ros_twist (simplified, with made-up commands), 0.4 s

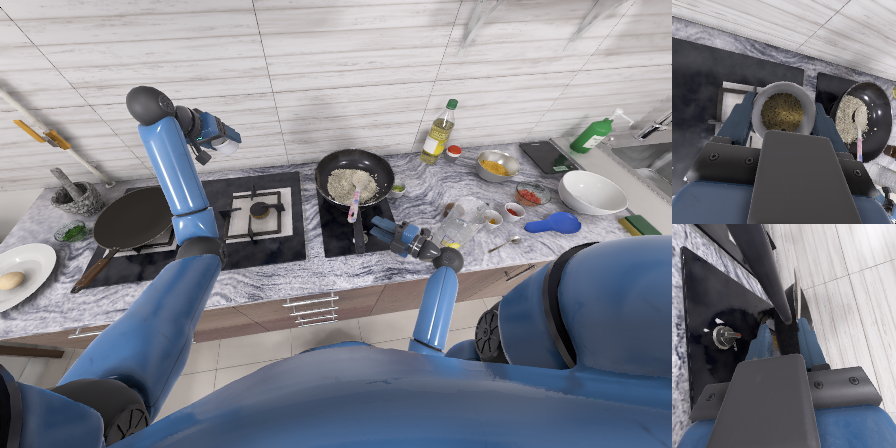R 462 -203 127, 74 66 -16, 24 -4 97, 35. L 724 212 299, 56 -27 -78, -9 -96 27, 69. Base. Head -10 56. Camera 100 -12 713, 55 -10 -83, -17 -98 0

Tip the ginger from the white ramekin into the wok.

right_twist: {linear: {x: 0.001, y: -0.001, z: -0.001}, angular: {x: 0.00, y: 0.00, z: 0.00}}
right_gripper: {position: 0.035}
left_twist: {linear: {x: -0.013, y: -0.234, z: -0.071}, angular: {x: -0.33, y: -0.02, z: -0.18}}
left_gripper: {position: 0.059}
cmd_vel: {linear: {x: 0.000, y: 0.000}, angular: {z: 0.000}}
head: {pan: 0.00, tilt: 0.00}
